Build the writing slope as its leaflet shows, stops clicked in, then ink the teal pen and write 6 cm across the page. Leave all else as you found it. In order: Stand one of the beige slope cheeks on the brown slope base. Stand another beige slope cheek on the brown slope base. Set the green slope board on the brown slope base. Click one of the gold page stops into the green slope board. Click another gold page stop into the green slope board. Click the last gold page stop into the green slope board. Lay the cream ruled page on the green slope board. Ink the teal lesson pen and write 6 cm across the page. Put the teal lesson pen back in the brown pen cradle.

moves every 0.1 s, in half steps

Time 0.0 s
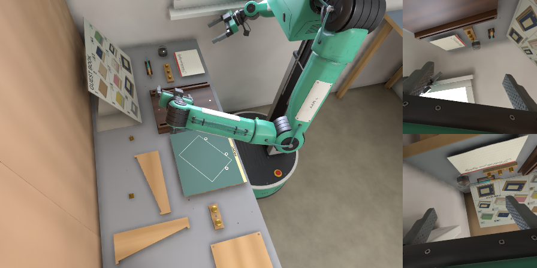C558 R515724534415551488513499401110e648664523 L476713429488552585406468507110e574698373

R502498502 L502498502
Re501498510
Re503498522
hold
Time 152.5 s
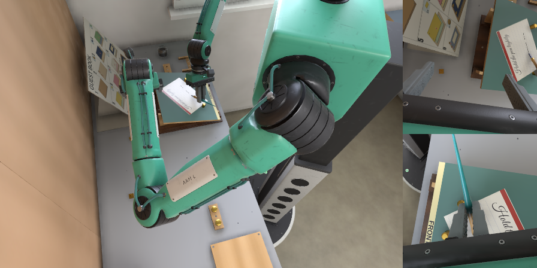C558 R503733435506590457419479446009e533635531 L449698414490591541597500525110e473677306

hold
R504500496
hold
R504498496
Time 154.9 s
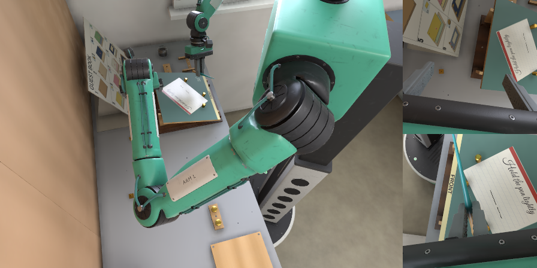C558 R502722462506590457419479446009e552621541 L449698415490591541597500525110e473677306

hold
hold
R497498492496498498500
R491496487492498495500
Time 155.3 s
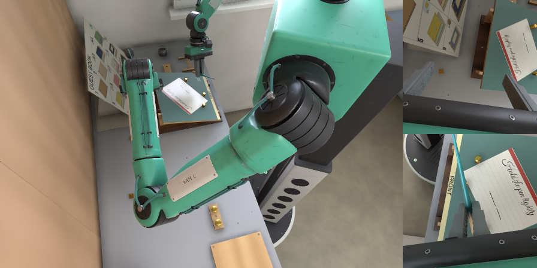C558 R501722461507589455419479445009e551621541 L450697415490591541597500525110e473677306

R485494481487496491500
R480494475483494489500
R476494469479494487500
R472492468477494487500
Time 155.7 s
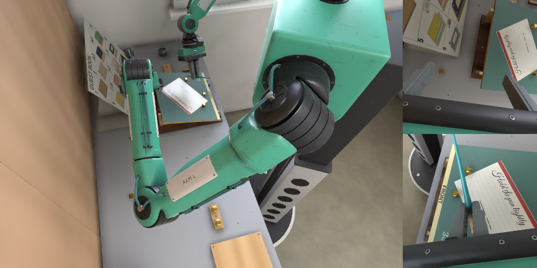C558 R496721456517581444419479445009e546624538 L449698415490591541597500525110e473677306

R474490468477494487500
R480490473481494489500
R487494481486496493500
R491496487492498497500
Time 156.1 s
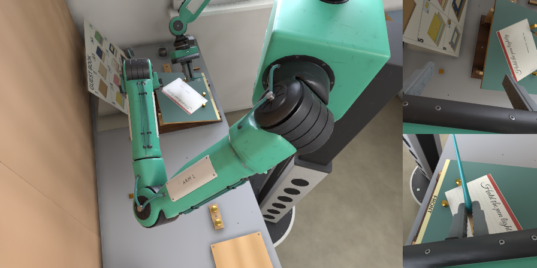C558 R492720452525572435420477445009e540629535 L449698415490591541597500525110e473677306

R497498492496498498500
hold
hold
hold
R498506500e488500495
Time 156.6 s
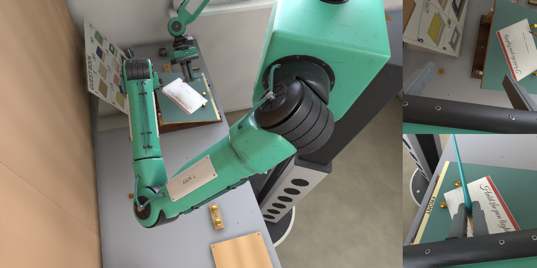C558 R491720451526571434420477444009e539630535 L449698415490591541597500525110e473677306

R494512502
R494514502
R496514500
R498508498
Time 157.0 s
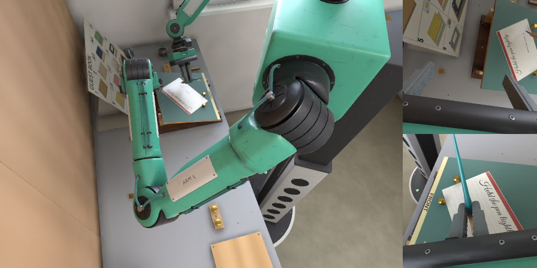C558 R490723452526571434420477444009e537631534 L449698415490591541597500525110e473677306

hold
R502502498
hold
R502502496
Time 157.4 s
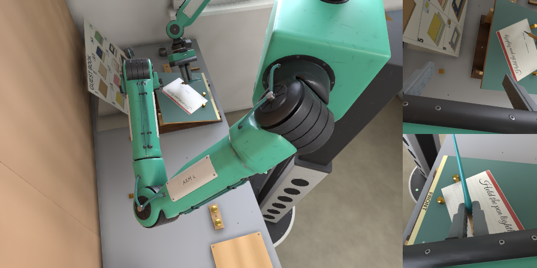C558 R490724452526571434420477444009e537632533 L449698415490591541597500525110e473677306

hold
R502502498
R502502498
R502502496
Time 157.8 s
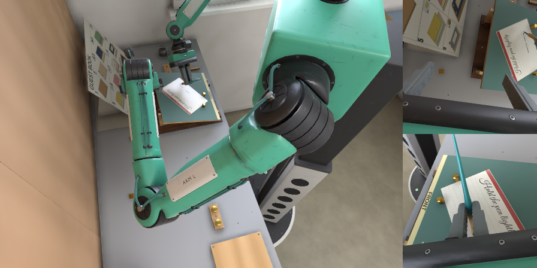C558 R490725452526571434420477444009e537632533 L449698415490591541597500525110e473677306

R502500496
R504500496
R504502494
R504502494
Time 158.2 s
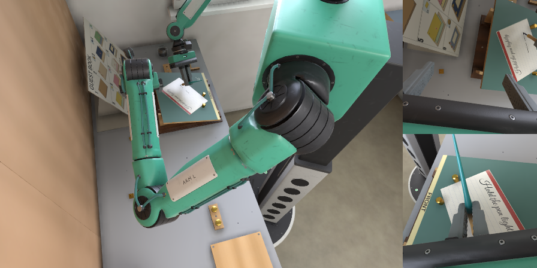C558 R490725451526571434420477444009e537633533 L449698415490591541597500525110e473677306

R504502494
R504502494
R504502494
R504502494
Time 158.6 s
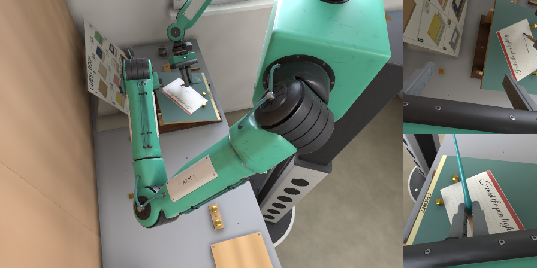C558 R490726450525571434420477444009e537633533 L449698415490591541597500525110e473677306

R504502494
R504502496
R504502496
R504502496
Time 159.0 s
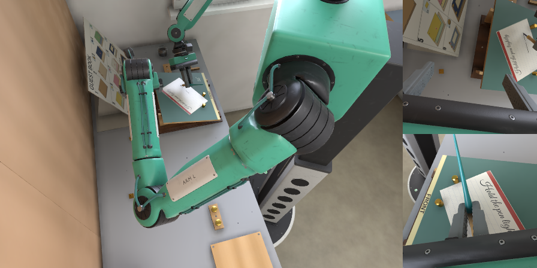C558 R491727450525571434420477444009e537634533 L449698415490591541597500525110e473677306

R504502496
R504502496500500498500
hold
R502500496
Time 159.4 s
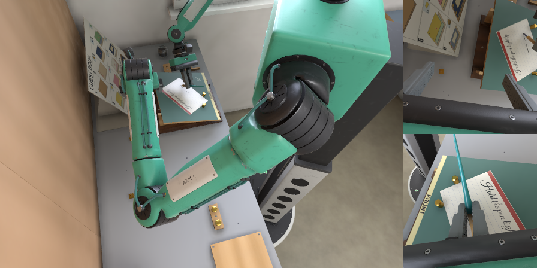C558 R491727449526571434420477444009e536634532 L449698414490591541597500525110e473677306

R504500496
hold
R504498496
hold
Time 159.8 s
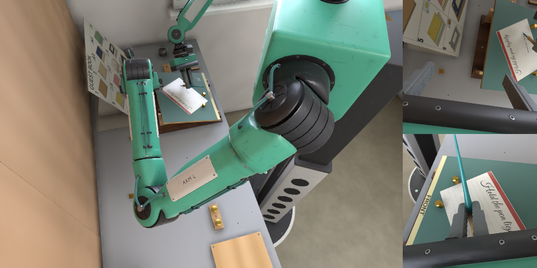C558 R491728449526571434420478444009e536634532 L449698415490591541597500525110e473677306

R502498496
R502500496
R504500496
hold
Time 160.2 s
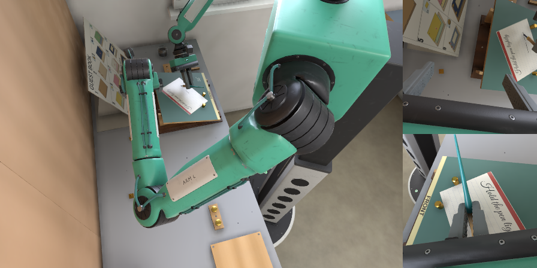C558 R492728449526571434420478444009e536634532 L449697415490591541597500525110e473677306

hold
hold
R504500496
hold
hold
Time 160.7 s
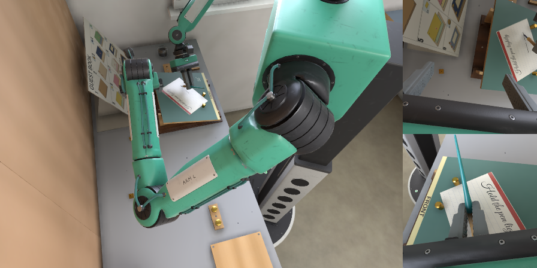C558 R492728448526571434420477444009e536635532 L449698415490591541597500525110e473677306

R504498496
hold
hold
R504500496
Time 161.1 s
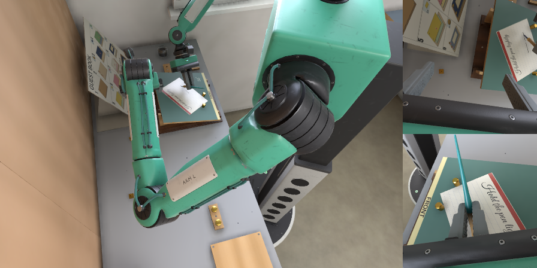C558 R492728448526571434420478444009e536635532 L449698415490591541597500525110e473677306

hold
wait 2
R504498496
hold
R504500496
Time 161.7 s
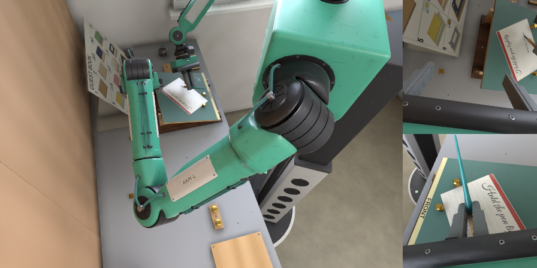C558 R493728448526571434420478444009e536635532 L449698415490591541597500525110e473677306

hold
hold
hold
R504500496
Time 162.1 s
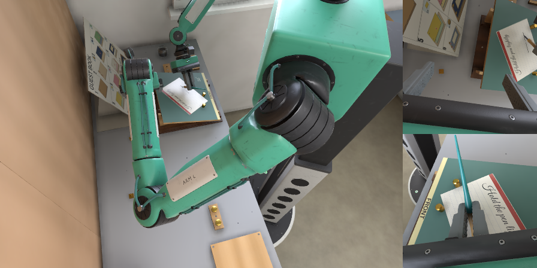C558 R493728447526571434420478444009e536635532 L449698415490591541597500525110e473677306

hold
hold
R502498496
R504498496
hold
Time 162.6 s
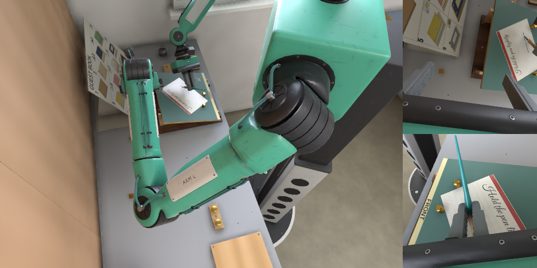C558 R493728447526571434420478444009e536635532 L449698415490591541597500525110e473677306

hold
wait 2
R502500498
hold
R504500496
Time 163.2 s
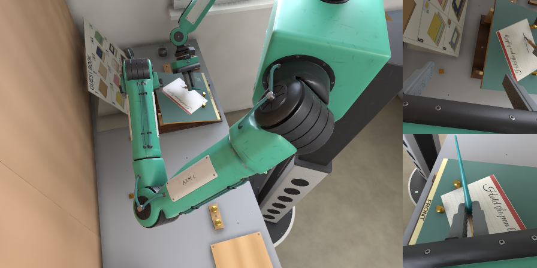C558 R493729447526571434420477444009e537635532 L449697415490591541597500525110e473677306

hold
hold
hold
R504500496
hold
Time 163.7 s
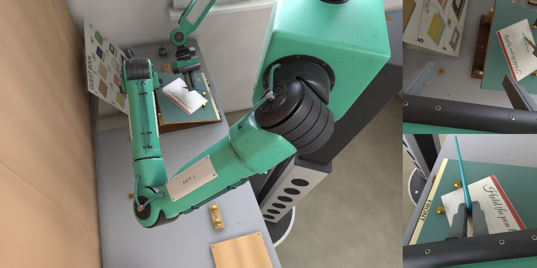C558 R494729447526571434420478444009e537635532 L449698415490591541597500525110e473677306

hold
R502498496
R504498496
hold
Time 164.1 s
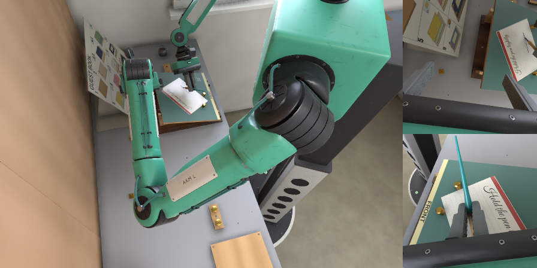C558 R494729446526571434420478444009e537635532 L449698415490591541597500525110e473677306

hold
R502500496
hold
R504500496
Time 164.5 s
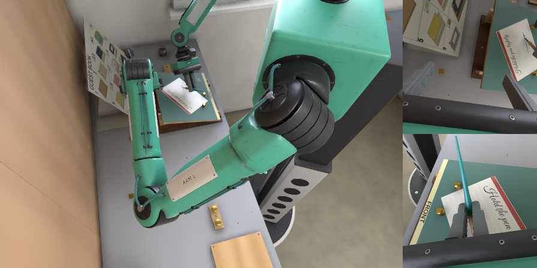C558 R494729446526571434420478444009e537636532 L449697415490591541597500525110e473677306

Re492496499
hold
R502498496
hold
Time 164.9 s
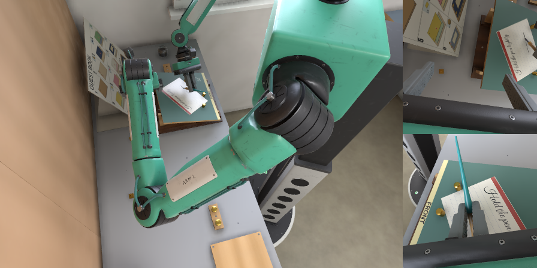C558 R495729445526571434420478444009e536635532 L449698414490591541597500525110e473677306

hold
R504500498
hold
R504500496
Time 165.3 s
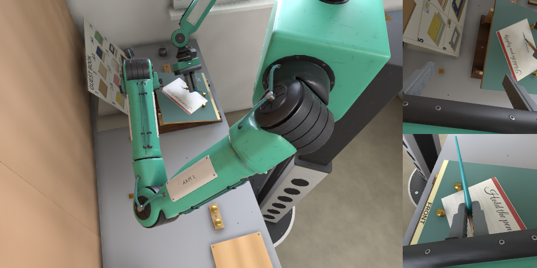C558 R495729445526571434420477444009e536635532 L449697415490591541597500525110e473677306

hold
R504498496
hold
R504500496
hold
